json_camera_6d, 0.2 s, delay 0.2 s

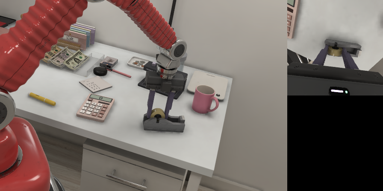R 51 70 1316, -15 85 50, 98 8 17, 53. Camera 784, 14 -85 -51
{"arm": {"position": [0.051, 0.070, 1.316], "rotation": [-0.103, -0.514, 0.852, 0.983, 0.078, 0.166], "gripper": 0.053}}

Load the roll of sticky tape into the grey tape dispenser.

{"arm": {"position": [0.050, 0.078, 1.320], "rotation": [-0.103, -0.515, 0.851, 0.983, 0.076, 0.165], "gripper": 0.043}}
